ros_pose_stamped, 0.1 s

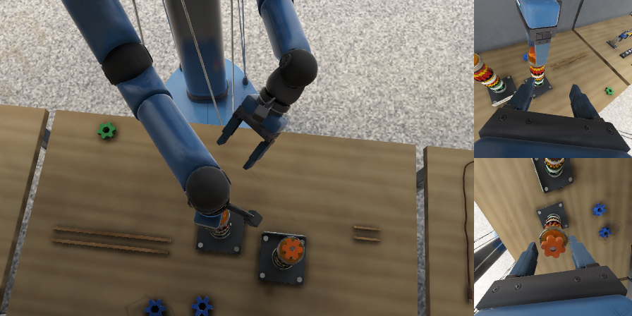R 553 74 253, 0 0 -100, 97 -26 0, 62. L 427 123 289, 55 -56 -62, -71 -70 0, 69. Base. Camera 733 128 1220, -30 0 -95, 2 100 -1
right_pose: {position: {x: 0.5528, y: 0.0744, z: 0.2527}, orientation: {x: -0.794, y: -0.608, z: 0.001, w: 0.001}}
right_gripper: {position: 0.0624}
left_pose: {position: {x: 0.4271, y: 0.1225, z: 0.2892}, orientation: {x: 0.829, y: -0.348, z: 0.404, w: 0.168}}
left_gripper: {position: 0.0693}
base: {forward: 0.0000, left: 0.0000, turn_left: 0.000}

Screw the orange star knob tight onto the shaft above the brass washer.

right_pose: {position: {x: 0.5530, y: 0.0750, z: 0.2604}, orientation: {x: -0.795, y: -0.606, z: 0.001, w: 0.002}}
left_pose: {position: {x: 0.4273, y: 0.1228, z: 0.2890}, orientation: {x: 0.829, y: -0.348, z: 0.404, w: 0.168}}
base: {forward: 0.0002, left: 0.0000, turn_left: 0.000}
